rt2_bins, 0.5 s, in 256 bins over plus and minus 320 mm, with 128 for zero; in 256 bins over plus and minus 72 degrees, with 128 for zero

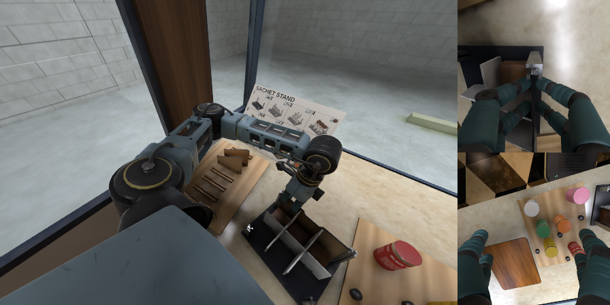R 343 -329 333, 0 0 -100, 0 100 0, 112, tips 19 -66 131, 19 66 131, -19 66 131, -19 -66 131. L 395 139 107, -1 0 -100, 100 6 -1, 3, tips 19 9 131, 19 -10 131, -19 -10 131, -19 9 132. Base. Head 55 45. Camera 100 66 567, 40 58 -71, 82 -57 0

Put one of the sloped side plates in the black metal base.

0 128 128 128 128 128 128 0 128 128 128 128 128 128 128 128 128 128 128 128 127 144 149 128 128 84 177 128 134 128 128 123 128 128 123 128 128 134 128 128 128 128 128 128
